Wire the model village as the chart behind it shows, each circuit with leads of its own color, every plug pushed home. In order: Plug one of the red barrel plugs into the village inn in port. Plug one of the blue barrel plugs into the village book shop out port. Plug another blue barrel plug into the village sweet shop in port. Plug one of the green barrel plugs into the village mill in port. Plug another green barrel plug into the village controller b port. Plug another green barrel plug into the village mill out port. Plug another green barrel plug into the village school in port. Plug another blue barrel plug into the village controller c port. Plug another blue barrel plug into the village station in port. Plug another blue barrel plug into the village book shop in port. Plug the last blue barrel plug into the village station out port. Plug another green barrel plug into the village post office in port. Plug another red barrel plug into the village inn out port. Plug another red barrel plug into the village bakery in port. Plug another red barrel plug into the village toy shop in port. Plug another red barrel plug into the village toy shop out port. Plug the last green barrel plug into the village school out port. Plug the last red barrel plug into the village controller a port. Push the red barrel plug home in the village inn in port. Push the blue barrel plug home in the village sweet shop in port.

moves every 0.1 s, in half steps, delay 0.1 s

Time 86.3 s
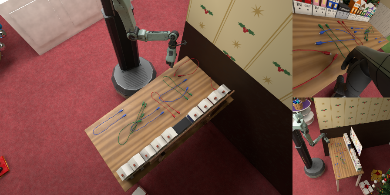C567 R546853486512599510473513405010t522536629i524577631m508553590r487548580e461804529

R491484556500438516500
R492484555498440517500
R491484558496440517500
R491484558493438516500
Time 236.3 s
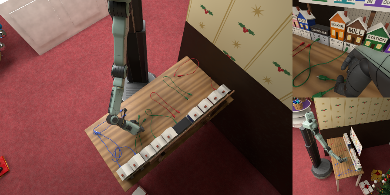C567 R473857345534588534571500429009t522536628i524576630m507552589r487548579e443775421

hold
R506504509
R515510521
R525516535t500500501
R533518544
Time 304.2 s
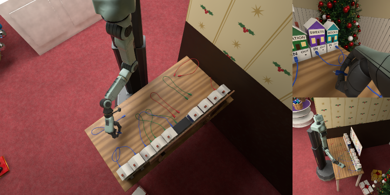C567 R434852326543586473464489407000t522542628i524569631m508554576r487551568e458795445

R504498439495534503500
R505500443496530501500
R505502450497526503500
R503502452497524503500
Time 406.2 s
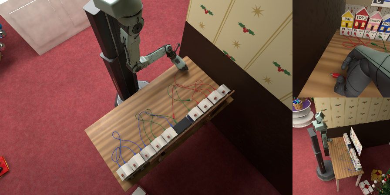C567 R574866484543587522547499412011t522535628i524577630m508552590r487548580e466795445

R505518503
R503510503
R500506502
R500502500
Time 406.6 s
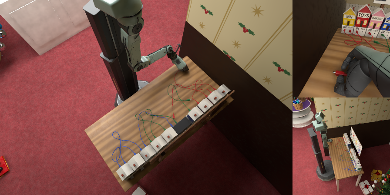C567 R576869485543587522547499412011t522535628i524577630m508552590r487548580e469795447

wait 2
Rt500501500i500499500
Rt500505500i500496500
hold
Ri500495500
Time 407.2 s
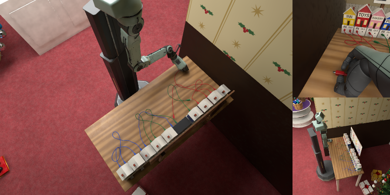C567 R576869485543587522547499412009t522537628i524576630m508552590r487548580e469795447

Ri501495500
hold
Rt500501500i501495500
Rt500500499i500498499m500500499r500500499
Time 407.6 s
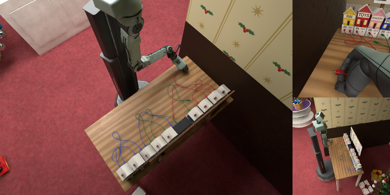C567 R576869485543587522547499412003t522540629i524571630m508552590r487548580e469795447

Rt501507496i501493496m500500497r500500497
Rt501514492i502488492m500499496r500500496
Rt502516492i503486492m500500496
R500494500t502516493i503485492m500500496r500500496
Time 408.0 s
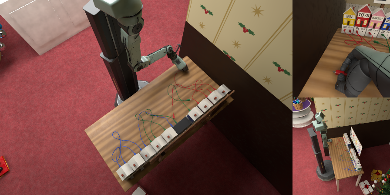C567 R576869485543587522547499412000t522541627i525569630m508552587r487548578e469795447

R500484500m500500496
R500472498t502516492i501484491m500500496r500500497
R501460496500502500500m500500496r500501497
R505452485500510500500
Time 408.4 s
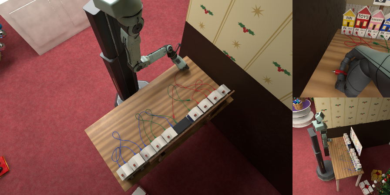C567 R575865484543587522547500412000t522542628i526569630m508552582r487549573e467795446

R509452469502520501500m500500496r500501497
R515458443505536503500
R521464423505548503500m500501497r500501497
R524476412507554503500
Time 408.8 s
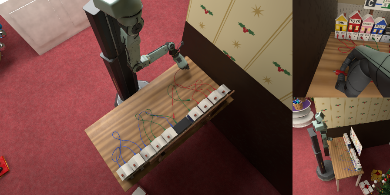C567 R577856477545588517532502405000t522542628i524569631m508552578r487550570e468795447

R527486403507560503500
R528492399506562501500m500501499r500501499
R528496401506562501500
R526498401506562501500
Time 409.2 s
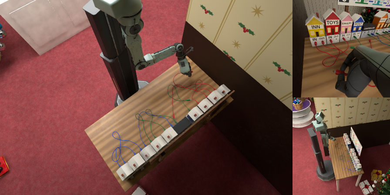C567 R583852456548588502489509401000t522542628i524569631m508554576r487551568e476795451

R528498401504562499500
R528502401504562499500
R528506401505562497500
R528512403505560497500
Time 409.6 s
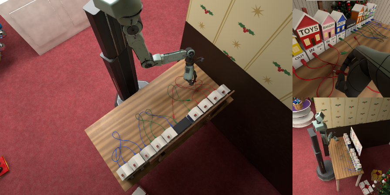C567 R589852430545588483441515420000t522542628i524569631m508554576r487551568e496792453

R527520407505554497500
R526526420503542497500
R524530435501530498500
R522528456500516498500
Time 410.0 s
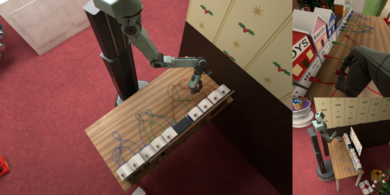C567 R594856412539587472419519445000t522542628i524569631m508554576r487551568e510787449

R520524471500506500500
R514518480
R508510490
R503504495
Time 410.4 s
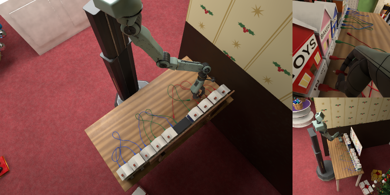C567 R599862404537587469415519452000t522542628i525569631m508554576r487551568e520783446

hold
hold
hold
R505500497500498500500
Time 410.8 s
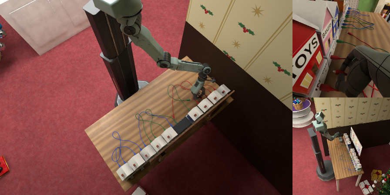C567 R599862404538587469415519452000t522542628i525569631m508554576r487551568e521782446

R510500489502496501500
R511500487502494501500
R513500487502496501500
R509500488
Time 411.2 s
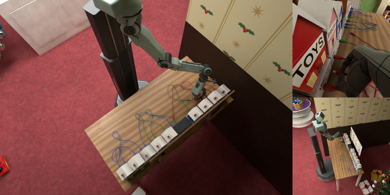C567 R601863402538588471416519449000t522542628i525569631m508554576r487551568e522782445

R508498490500498500500
R508500492
R508500492
R506498490
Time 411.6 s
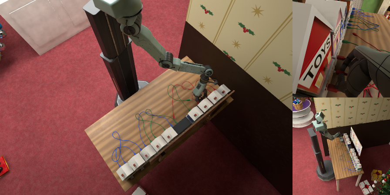C567 R603863399538588472416519448000t522542628i525569631m508554576r487551568e525780443

R504498493
R505500495
R505500495
hold
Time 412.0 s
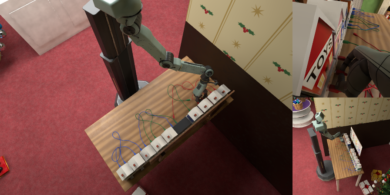C567 R603863399538588472416519448000t522542628i525569631m508554576r487551568e525779443

hold
R506498490
R510498489
R513498487t504516493i503483490
R515498484
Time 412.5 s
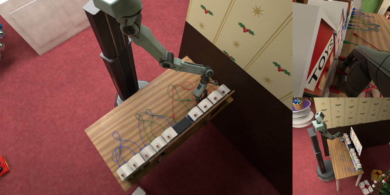C567 R604863398538588472416519449000t521542628i524569631m508554576r487551568e526779443

R516498480t503516492
R516500480
R511500485
R509500488
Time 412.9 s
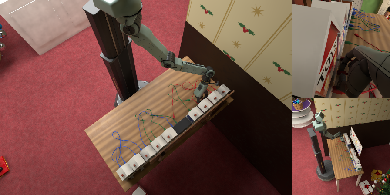C567 R605862397537588471416519449000t519543627i527569631m508554576r487551568e528778442

hold
hold
R503500495t503508497i499491495
R499500502t501500500i500499500
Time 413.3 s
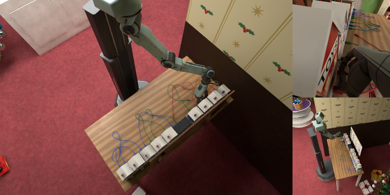C567 R605862397537588471416519449000t518543627i527569631m508554576r487551568e528777442

R499500502502500500500t500499500i500501500
R499500502
R499496502t500499500i500501500
R495490505i500501500
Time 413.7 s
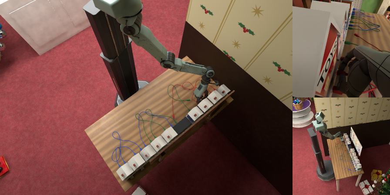C567 R605862397538588471416519449002t518541628i527570632m508554576r487551568e527778442

R492480508t500497499i500503499
R488470509i501503499
R486468510t502498500i499504499m500499505r500498504
R487470507t503500501i498502500m500498509r500497507
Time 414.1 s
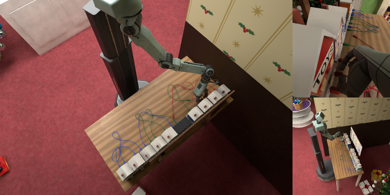C567 R603858399538588472416520449005t518539627i527573631m508554576r487551568e523781443

R491478504t503500502i497501500m500499510r500497508
R495486503m500500507r500499507
R498494500t502500501m500500505r500500505
Rt501500500i499500500
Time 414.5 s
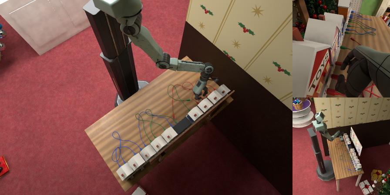C567 R601853400538588472416520449006t521539628i525575631m508553586r487548576e519783444

R500498500r500500502
Rm499500501
R500500500
R500502498 B499500501
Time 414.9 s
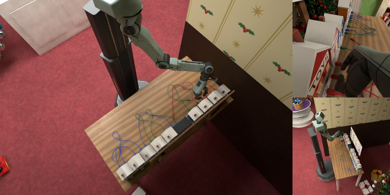C567 R601852400538588472416520449006t522539629i524574631m508552589r487548579e519783444

R500500498 B491500501
B479500500
B469500499
B469500499
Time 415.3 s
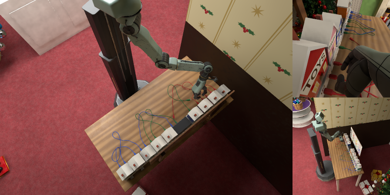C567 R598853402537588472416519449006t522539629i524574631m507552589r487548580e516783447

B477500500
hold
hold
hold
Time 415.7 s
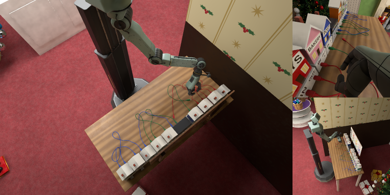C567 R589851409538588471416520449006t522539629i524574631m507552589r487548580e508783453

hold
hold
hold
hold
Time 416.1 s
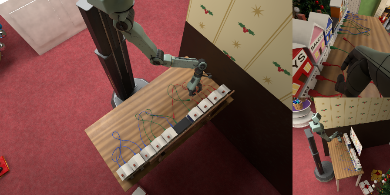C567 R590852408538588472416519449006t522539629i524574631m507552589r487548580e508783453

hold
hold
hold
R489500498498492500500
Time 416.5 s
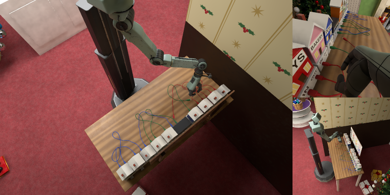C567 R590852408538588472416519449006t522539629i524574631m507552589r487548580e508783453

R482502494497482503500
R468506487495470503500
R454508480493458504500
R442508479491448504500
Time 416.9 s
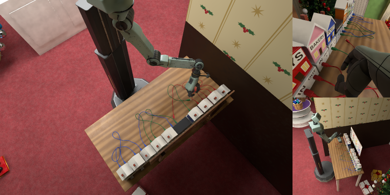C567 R586853407540588475424517437006t522539629i524574631m507552589r487548580e500787453

R437506478488442503500
R437510476486440501500
R439512475486442501500
R444510478487446499500
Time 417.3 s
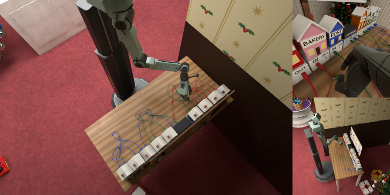C567 R573855402545588487457509410006t522539629i524574631m507552589r487548580e473794455

R450508481489452498500
R464506488491466498500
R478502493493478497500
R489502496
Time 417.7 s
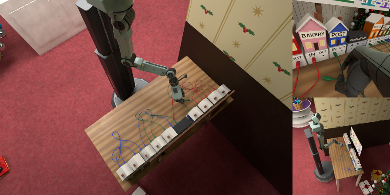C567 R563856399548588497491502400006t522539629i524574631m507552589r487548580e454795459

hold
hold
R510506500t500497500i499503500
R521512501
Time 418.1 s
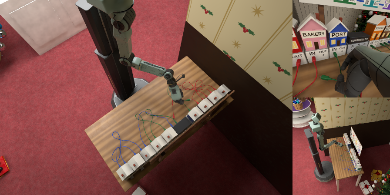C567 R561857399548587498495500400006t522539629i524574631m507552589r487548580e452795460

R533520502
R542528502
R544532502
R540532503
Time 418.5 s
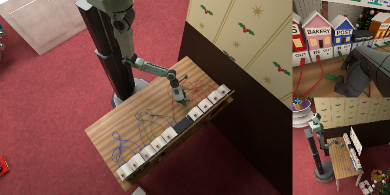C567 R568861399549587498495500400010t522536629i523577631m507552589r487548580e458795458

R527528502
R515524503
R506516501
R502512500
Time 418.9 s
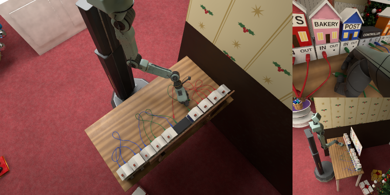C567 R575868399548587498495500400010t522536629i523577631m507552589r487548580e466795455

R500506500
hold
hold
Rt500503500i500496500
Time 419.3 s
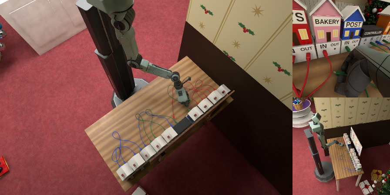C567 R575869399548587498495500400010t522536629i523577631m507552589r487548580e467795455

Rt500505500i500495500
hold
Ri501495500
Ri501495500
Ri501495500
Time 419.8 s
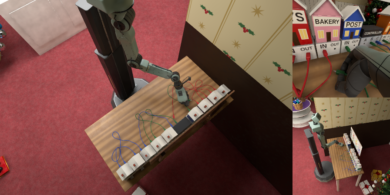C567 R575869399548587498495500400003t522541629i524573631m507552589r487548580e467795455

Rt500498500i500499499
Rt501506497i501493496m500500499r500500498
Rt502513494i502487493m501500496r500500496
Rt502518491i503483490
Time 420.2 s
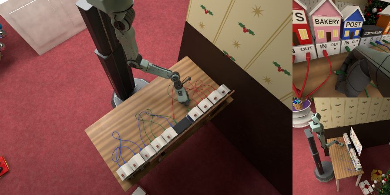C567 R575869399548587498495500400002t522540628i525569630m507552589r487548579e467795455

R500498500i503484491m500500496r500500496
R500490500m500500496r500500497
R500480500t502517492i501483490m500500496r500500497
R500466500m500500496r500501497
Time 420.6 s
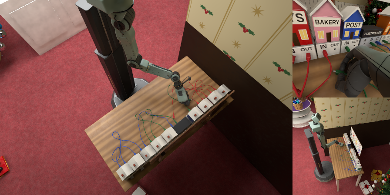C567 R575867399548588498495500400000t523542628i528568631m508552583r487548574e466795456

R493456496500502500500
R482452484502506500500t502517491m500500496r500501497
R466456469504514499500
R446462455504522499500m500501497r500501497
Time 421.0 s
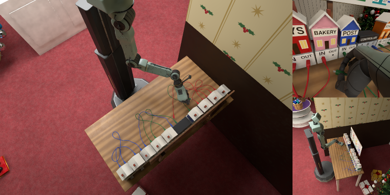C567 R573859398549587497493501400000t522542628i527568631m508552579r487549571e463795456

R431472442504528501500
R423480434506532501500
R418490429506536501500m500501499r500502499
R415496428506536499500
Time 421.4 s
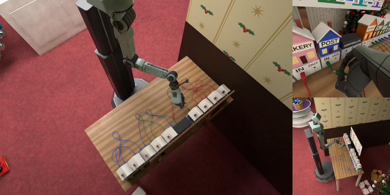C567 R559852386548587491473505404000t522542628i527568631m508553577r487550568e459795458

R415498428506536499500
R416498430506536499500
R417500427506536499500
R417500427504536499500
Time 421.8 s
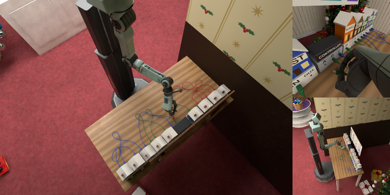C567 R540851370546587484449511415000t522542628i527568631m508554576r487552568e458795459

R415502428504538499500
R415504428506538499500
R419510429506536499500
R424518432504532499500
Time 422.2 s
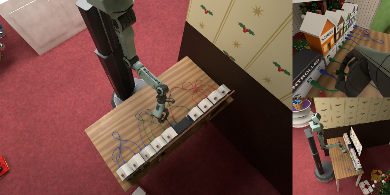C567 R521852353543587476428517432000t522542628i527568631m508554576r487552568e461795457

R442524438502528500500
R463530447502522500500
R486532456500512500500
R504528466498506500500
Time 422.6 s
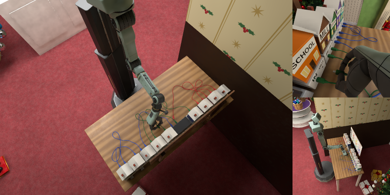C567 R508857340539587471417520449000t522542628i527568631m508554576r487552568e465795449

R513522476
R511514487
R506506492
hold
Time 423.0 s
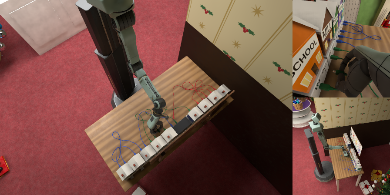C567 R509862334538587469415520451000t522542628i527568631m508554576r487552568e468794443

hold
R500500500
hold
R502500500
R505500495505500503500
R510500489507498504500
